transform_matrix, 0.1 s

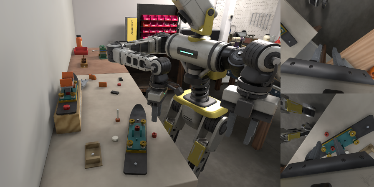R 331 70 108, 0 0 -100, 85 53 0, 40. L 334 388 216, -1 0 -100, -21 98 0, 34. Base. Camera 785 555 514, -55 -72 -42, -81 59 3
right matrix: -0.528 0.850 0.003 0.331 0.850 0.528 0.002 0.070 0.000 0.004 -1.000 0.108; gripper: 0.040
left matrix: -0.977 -0.211 -0.008 0.334 -0.211 0.978 -0.002 0.388 0.008 -0.001 -1.000 0.216; gripper: 0.034
base: 0.000 0.000 0.000

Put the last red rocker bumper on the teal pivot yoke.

right matrix: -0.517 0.856 0.002 0.331 0.856 0.517 0.002 0.066 0.000 0.003 -1.000 0.078
left matrix: -0.978 -0.210 -0.008 0.334 -0.210 0.978 -0.002 0.388 0.008 0.000 -1.000 0.216
